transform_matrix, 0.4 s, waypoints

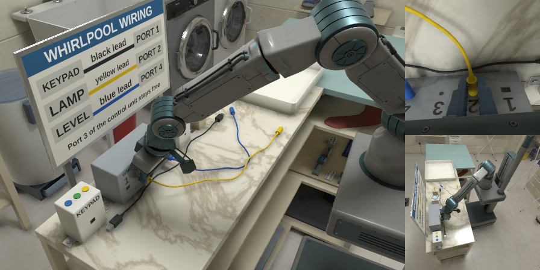R 601 332 48, 38 -4 -92, 6 100 -2, 13. Base. Camera 174 844 665, 37 -71 -60, -89 -46 0
matrix: -0.924 0.059 0.379 0.601 0.047 0.998 -0.040 0.332 -0.380 -0.019 -0.925 0.048; gripper: 0.013
base: 0.000 0.000 0.000

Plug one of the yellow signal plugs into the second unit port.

matrix: -0.919 0.057 0.391 0.611 0.047 0.998 -0.035 0.332 -0.393 -0.014 -0.920 0.048; gripper: 0.000
